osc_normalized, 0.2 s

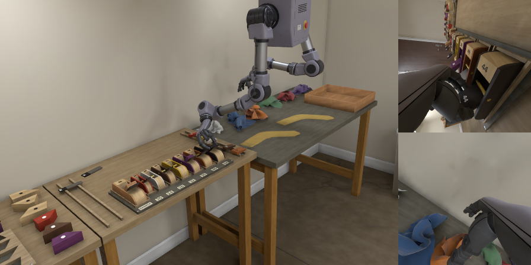R 330 -196 1022, 7 -13 -99, 94 -32 11, 96, tips 15 -12 123, 26 105 124, 5 106 125, -16 106 122, -40 102 103. L 207 444 928, -70 15 -70, -22 -98 1, 40, tips 12 -17 124, 23 -72 125, 5 -72 125, -12 -43 55, -28 -40 51. Base. Camera -700 1820 1698, 53 -75 -39, -83 -55 -6

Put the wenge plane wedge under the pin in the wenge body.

[0.000, 0.000, 0.000, 0.000, 0.000, 0.000, -1.00, 0.000, 0.000, 0.000, 0.000, 0.000, 0.000, 0.000, 0.000, 0.000, 0.000, 0.000, 0.000, 0.000, 0.000, 0.000, 0.033, -0.005, 0.047, 0.000, 0.000, 0.000, 0.18, 0.000, 0.000, 0.000, 0.000, 0.000, 0.000, 0.000, -0.007, -0.006, 0.000, 0.000, 0.000, 0.000, 0.000, 0.000, 0.000, 0.000, 0.000]
